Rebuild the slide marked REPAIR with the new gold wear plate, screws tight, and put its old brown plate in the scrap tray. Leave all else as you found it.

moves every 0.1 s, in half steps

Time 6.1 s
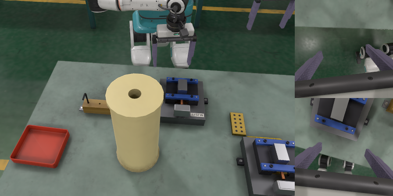C550 R524671439500600500400500490128e454615465 L619647470500600500400500490128e645584540

hold
E490497
E465491
E431483
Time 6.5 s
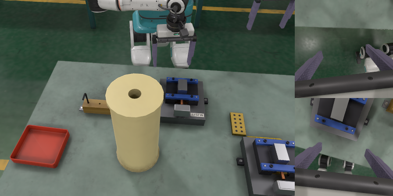C550 R524671439500600500400500490128e454615465 L619647470500600500400500490128e645584540

E402475
E388471
E393473
E417479
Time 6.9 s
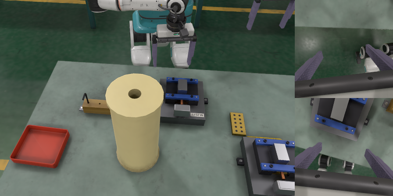C550 R524671439500600500400500490128e454615465 L619647470500600500400500490128e645584540

E451488
hold
hold
hold
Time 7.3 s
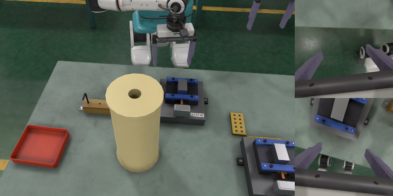C550 R524671439500600500400500490128e454615465 L619647470500600500400500490128e645584540

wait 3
R500498500 L500498500
R500488500e500488500 L500488500e500488500
R500472500e500472500 L500472500e500472500
R500458500e500460500 L500458500e500460500
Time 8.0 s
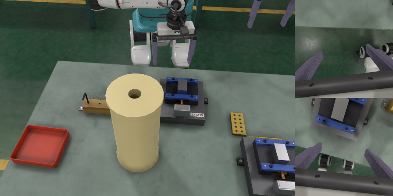C550 R524668439500600500400500490128e454612465 L619644470500600500400500490128e645581540

R500450500e502454500 L500450500e498456500
R500450500e502456500 L500450500e498456500
R500458500e500460500 L500458500e500458500
R500460500e500458500 L500460500e500458500
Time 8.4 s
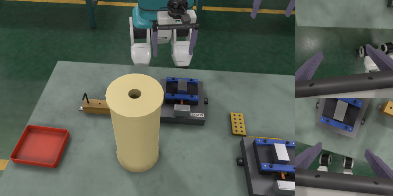C550 R524657439500600500400500490128e454602465 L619633470500600500400500490128e645571540

R500462500e500460500 L500462500e500460500
R500470500e498464500 L500470500e502464500
R500486500e498478500 L500486500e504478499
hold
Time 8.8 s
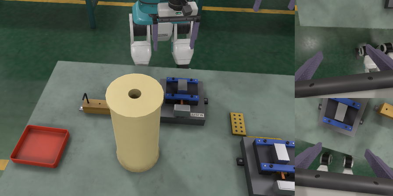C550 R524651439500600500400500490128e454594465 L619627470500600500400500490128e645564540

hold
hold
hold
R468502515500506500460
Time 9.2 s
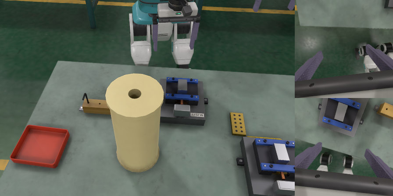C550 R524651439500600500400500490128e454594465 L619627470500600500400500490128e645564540

R433506530500512500460
R410508537500514500460
R403510542500514500500
R401510544502516502500
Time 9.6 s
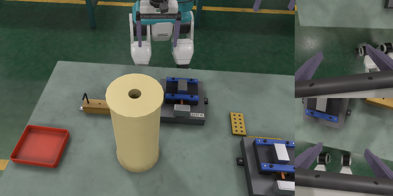C550 R506653447501600499400501500113e434597469 L619627470500600500400500490128e645564540

R399510544502518502460e405504544
R399512544502518502460
R399510544502516502460
R399510544502516502477
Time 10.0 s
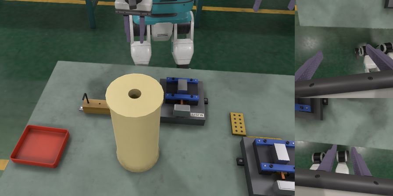C550 R486655456500600499401500512042e413599481 L619627470500600500400500490128e645564540

R399510544502516500500
R399510544502516500500
R403510542502516502500
R416510536502514502500
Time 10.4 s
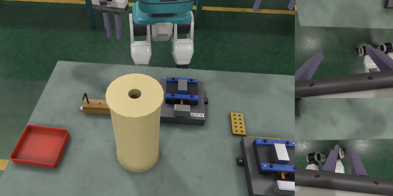C550 R464658466501600499403501524029e395602500 L619627470500600500400500490128e645564540

R435508527500510502500
R466502515500506502500
R490500503
hold
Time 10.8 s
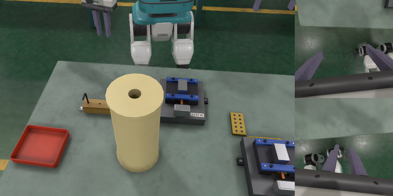C550 R452659471500600500405500531029e389603510 L619627470500600500400500490128e645564540

R500500500
B501500501
B508500506
B521500516
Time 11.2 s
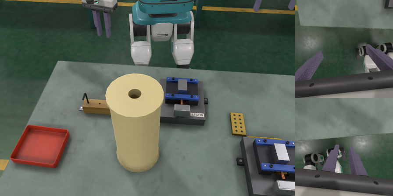C550 R453659469500600500405500530029e390603508 L620627470500600499401500489128e645564540

B535501527
B546502537
B554502543
R502500498 L502502500 B557502545
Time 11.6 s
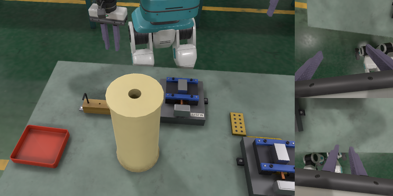C550 R466659443500600500402500520029e399603475 L632627462500600499402500479128e650564535

B557502544
B552502541
B543502534
B531501525
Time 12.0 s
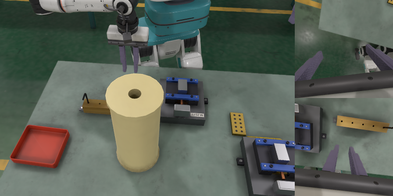C550 R485659414500600500400500507029e415603438 L647627453500600500406500467128e656564528

B517500514
R498500504 L498496502
hold
hold
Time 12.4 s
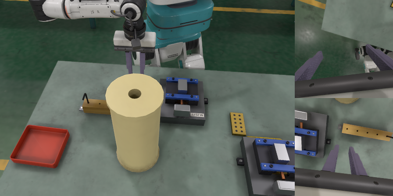C550 R489659410500600500400500505029e418603431 L650627452500600500407500465128e657564527

hold
R500500498 L500502498
hold
hold
E499500
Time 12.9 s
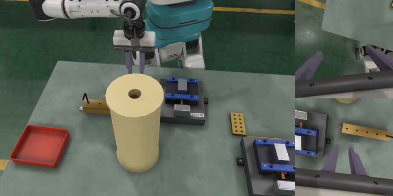C550 R489659410500600500400500505029e418603431 L650627452500600500406500465128e657564527

E483508
E455522
E424538
E405547
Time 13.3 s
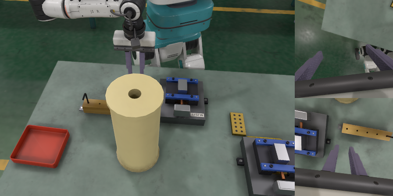C550 R489659409500600500400500505029e418603431 L650627452500600500406500465128e657564527

E407547
E430535
hold
hold
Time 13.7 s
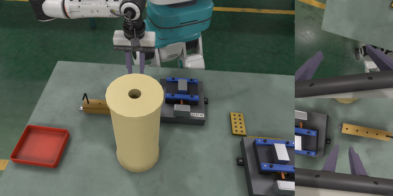C550 R489659409500600500400500505029e418603431 L650627452500600500406500465128e657564527

hold
hold
hold
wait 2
R468502491
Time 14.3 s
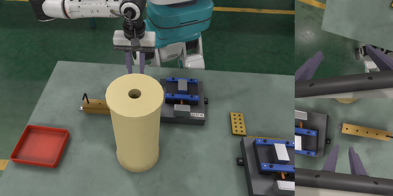C550 R489659409500600500400500505029e418603431 L650627452500600500406500465128e657564527

R433506484502502499500
R412508480
R405510478
R403512475503502501500
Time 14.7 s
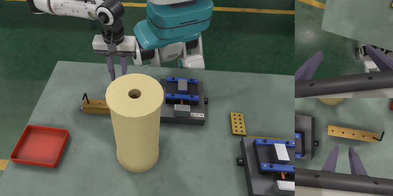C550 R471661405501600501400501506029e408604446 L650627452500600500406500465128e657564527

R401514476
R401518476503502501500
R406520476
R423522480
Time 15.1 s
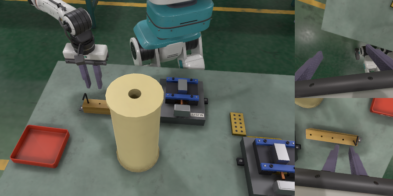C550 R452664400501600503400501507029e404604457 L650627452500600500406500465128e657564527

R443522487501502502500
R469514493
hold
hold
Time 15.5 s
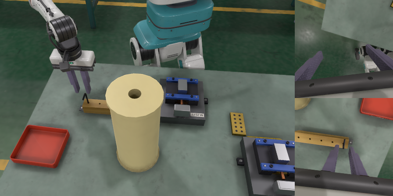C550 R441668398500600504400500508029e403603460 L650627452500600500406500465128e657564527

hold
R503522501
R503546501498502501500
R501554502
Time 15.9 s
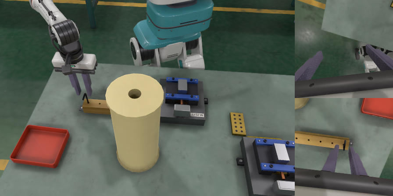C550 R442673398500600503400500509029e403603460 L650627452500600500406500465128e657564527

R501550502e499506498
R501536502e499506498
R500522500e499502498
R500510500
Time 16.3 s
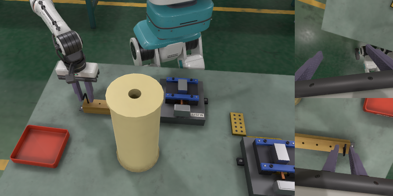C550 R442681398500600503400500509029e403604460 L650627452500600500406500465128e657564527

hold
hold
R500500500500500500470
hold
hold
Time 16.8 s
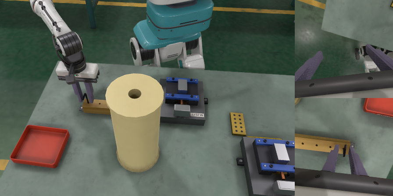C550 R442681398500600503400500509028e403604460 L650627452500600500406500465128e657564527

hold
hold
hold
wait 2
R500486500
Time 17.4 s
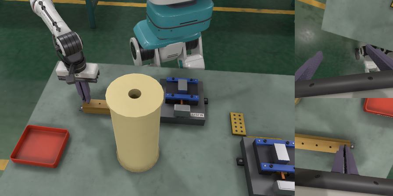C550 R442681398500600503400500509004e403604460 L650627452500600500406500465128e657564527

R500470500
R500448500
R499434498
R501438497
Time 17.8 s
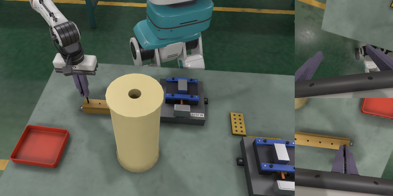C550 R442671398500600502400500509004e403604461 L650627452500600500406500465128e657564527

R502454499
R500474500
hold
hold
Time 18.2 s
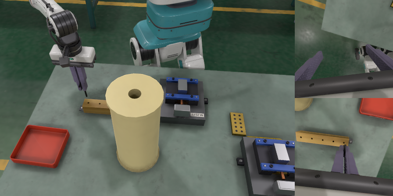C550 R442664398500600503400500509004e403603460 L650627452500600500406500465128e657564527

hold
hold
R530494500
R565488501
R586486504
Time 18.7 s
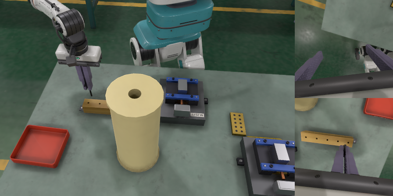C550 R449663398500600503400499509004e404604456 L650627452500600500406500465128e657564527

R595486504498500501500
R598484503
R600486502499498498500
R601488504e542494429 Le500500500
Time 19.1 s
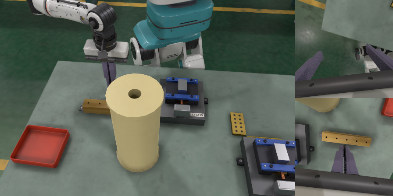C550 R471660399499600502400499509004e411604441 L650627452500600500406500465128e657564527

R601488504e548490428
R600488502e557494427
R599492505499500498500e564496430
R599492505e572492434
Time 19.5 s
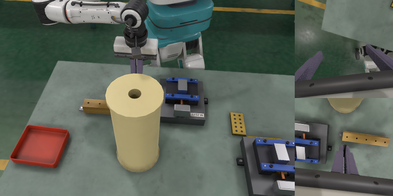C550 R493657400499600502400499508004e424603424 L650627452500600500406500465128e657564527

R601494504497500499500e578488438
R600498502e580492443
R597500504
R581508503
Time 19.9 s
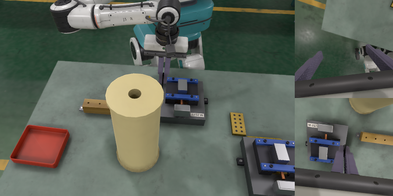C550 R515657401499600501400499508004e443601411 L650627452500600500406500465128e657563527

R559516502
R530510499
hold
R498500501
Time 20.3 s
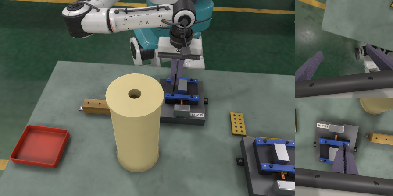C550 R523659401500600500400499508004e450602408 L650627452500600500406500465128e657564527

hold
R500500500
hold
R500508500
R500520500
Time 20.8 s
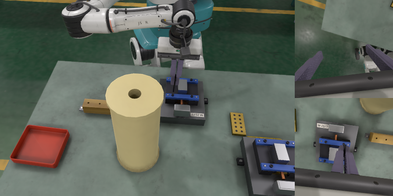C550 R523659401500600500400500508004e449602408 L650627452500600500406500465128e657564527

R500526500
R500524500
R500516500499474498500
R504508500499430498500
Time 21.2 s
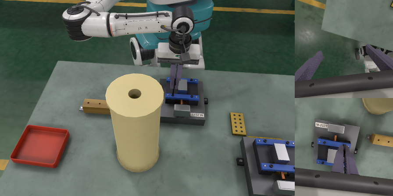C550 R523664401500600501400500506004e449604408 L650627452500600500406500465128e657564527

R507504501498402501500e505500496
R507504501498394501500
R505504502500392500500
R504504505500390500500
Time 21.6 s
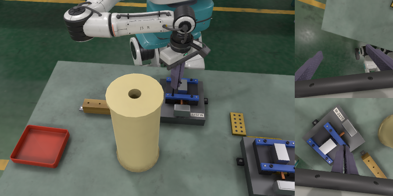C550 R525664402500600500428500430004e450605408 L650627452500600500406500465128e657564527

R503504503500420500500e502498499 Le498500501
R502502499500470500500
R500502500500500500500
hold
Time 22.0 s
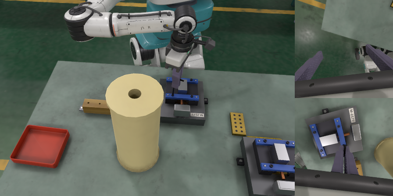C550 R525664402500600500455500411004e451604408 L650627452500600500406500465128e656564527

hold
R502494499
R500488500
R500478500
